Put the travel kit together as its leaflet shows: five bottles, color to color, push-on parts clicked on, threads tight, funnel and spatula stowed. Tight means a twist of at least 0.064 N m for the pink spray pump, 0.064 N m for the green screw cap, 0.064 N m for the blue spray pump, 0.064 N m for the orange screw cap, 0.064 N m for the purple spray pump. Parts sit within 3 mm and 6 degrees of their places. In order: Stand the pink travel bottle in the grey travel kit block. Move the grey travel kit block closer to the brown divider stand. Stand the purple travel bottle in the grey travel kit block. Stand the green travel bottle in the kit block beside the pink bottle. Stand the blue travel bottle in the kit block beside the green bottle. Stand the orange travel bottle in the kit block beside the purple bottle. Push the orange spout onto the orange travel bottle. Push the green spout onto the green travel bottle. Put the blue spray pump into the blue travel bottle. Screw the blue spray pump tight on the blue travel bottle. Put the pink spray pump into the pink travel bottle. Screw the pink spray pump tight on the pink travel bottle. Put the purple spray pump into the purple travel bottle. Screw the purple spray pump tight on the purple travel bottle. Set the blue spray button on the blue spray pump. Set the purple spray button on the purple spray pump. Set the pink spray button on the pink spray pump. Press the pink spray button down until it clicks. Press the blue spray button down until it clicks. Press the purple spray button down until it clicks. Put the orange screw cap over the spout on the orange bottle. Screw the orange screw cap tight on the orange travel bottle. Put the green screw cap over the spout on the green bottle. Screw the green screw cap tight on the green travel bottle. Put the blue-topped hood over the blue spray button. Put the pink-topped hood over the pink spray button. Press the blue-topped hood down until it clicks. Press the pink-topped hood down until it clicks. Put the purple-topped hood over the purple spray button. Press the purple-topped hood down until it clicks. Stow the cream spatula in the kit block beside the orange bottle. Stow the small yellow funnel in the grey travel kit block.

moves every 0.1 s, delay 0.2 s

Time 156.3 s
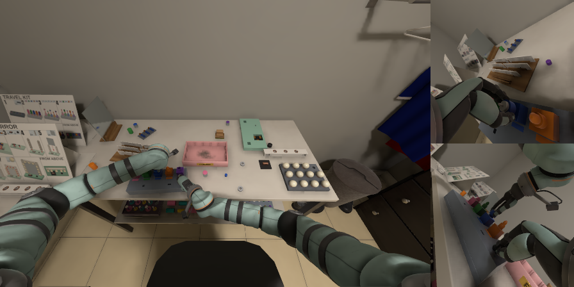C547 R464653331463582544448443563000t512539603i520540605m505544605e561614275 L434643344499600500584502445020t512480604i520447606m505446605e399589281 E500545

hold
L500499500500501499500
Rt501501499 L500499500500509499500
Rt501500499i500499499 L501500499499518500500
Rm500496499 L501500499499527500500
L501499500500535500500
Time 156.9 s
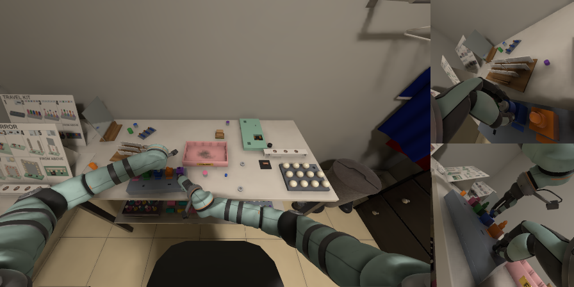C547 R464653331463582544448443563000t512540602i520540605m505544605e561614275 L434643344499600501580501441020t512480604i520447606m505446605e398589281 E500545

Rt501501500 L501499499500539500500t501488498i499508498m500504499
Rm500496498 L501499499500540500500e478475488
Ri499499500 L501499499500540500500t502487498
L501500499499540500500t502487497
